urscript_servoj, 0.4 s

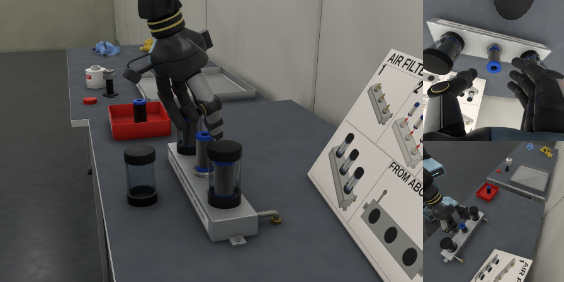R joints 43 31 48 119 -36 24 -84, 696 -3 150, 31 13 -94, -38 92 0, 70, tips 0 -47 176, 30 45 178, 0 46 178, -30 45 178. Torso joints 513. Camera 655 -829 425, 6 93 -36, 100 -7 0
servoj([0.7442, 0.5348, 0.8296, 2.0832, -0.6249, 0.4190, -1.4726])
rq_move(138)
set_thumb([0.000, -0.047, 0.176])
set_index([0.030, 0.045, 0.178])
set_middle([0.000, 0.046, 0.178])
set_ring([-0.030, 0.045, 0.178])
set_torso([0.513])

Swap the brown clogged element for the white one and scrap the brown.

servoj([0.8447, 0.4971, 0.9451, 2.0897, -0.5400, 0.6487, -1.6154])
rq_move(137)
set_index([0.030, 0.046, 0.178])
set_middle([0.000, 0.045, 0.178])
